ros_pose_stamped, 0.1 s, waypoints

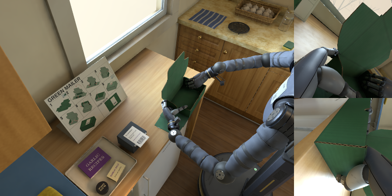R 573 -98 916, 73 1 -69, -1 100 0, 6, tips 15 33 124, 21 53 124, 5 55 124, -13 56 120, -28 56 109. L 557 113 950, 5 -100 -5, -100 -5 -5, 96, tips 32 22 118, 24 -117 119, 4 -108 125, -10 -40 66, -23 -39 59. Base. Camera 210 882 1957, 38 -53 -76, -81 -58 0
right_pose: {position: {x: 0.5729, y: -0.0978, z: 0.9156}, orientation: {x: -0.003, y: 0.918, z: 0.004, w: 0.396}}
right_gripper: {position: 0.0059}
right_thumb: {thumb_x: 0.0150, thumb_y: 0.0333, thumb_z: 0.1239}
right_index: {index_x: 0.0209, index_y: 0.0535, index_z: 0.1238}
right_middle: {middle_x: 0.0046, middle_y: 0.0550, middle_z: 0.1237}
right_ring: {ring_x: -0.0126, ring_y: 0.0562, ring_z: 0.1202}
right_little: {little_x: -0.0278, little_y: 0.0562, little_z: 0.1090}
left_pose: {position: {x: 0.5575, y: 0.1128, z: 0.9495}, orientation: {x: 0.514, y: -0.511, z: 0.511, w: 0.461}}
left_gripper: {position: 0.0960}
left_thumb: {thumb_x: 0.0319, thumb_y: 0.0225, thumb_z: 0.1184}
left_index: {index_x: 0.0241, index_y: -0.1175, index_z: 0.1190}
left_middle: {middle_x: 0.0039, middle_y: -0.1081, middle_z: 0.1250}
left_ring: {ring_x: -0.0099, ring_y: -0.0401, ring_z: 0.0660}
left_little: {little_x: -0.0226, little_y: -0.0387, little_z: 0.0595}
base: {forward: 0.0000, left: 0.0000, turn_left: 0.000}

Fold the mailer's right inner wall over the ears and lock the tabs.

right_pose: {position: {x: 0.5752, y: -0.1010, z: 0.8956}, orientation: {x: -0.010, y: 0.906, z: 0.006, w: 0.423}}
right_gripper: {position: 0.0130}
right_thumb: {thumb_x: 0.0165, thumb_y: 0.0301, thumb_z: 0.1232}
right_index: {index_x: 0.0222, index_y: 0.0593, index_z: 0.1238}
right_middle: {middle_x: 0.0046, middle_y: 0.0609, middle_z: 0.1238}
right_ring: {ring_x: -0.0126, ring_y: 0.0622, ring_z: 0.1201}
right_little: {little_x: -0.0277, little_y: 0.0623, little_z: 0.1090}
left_pose: {position: {x: 0.5575, y: 0.1128, z: 0.9315}, orientation: {x: 0.504, y: -0.526, z: 0.520, w: 0.446}}
left_thumb: {thumb_x: -0.0117, thumb_y: 0.0228, thumb_z: 0.1110}
left_index: {index_x: 0.0254, index_y: -0.1145, index_z: 0.1204}
left_middle: {middle_x: 0.0039, middle_y: -0.1082, middle_z: 0.1251}
left_ring: {ring_x: -0.0104, ring_y: -0.0397, ring_z: 0.0673}
left_little: {little_x: -0.0224, little_y: -0.0388, little_z: 0.0600}
base: {forward: -0.0001, left: 0.0000, turn_left: 0.001}
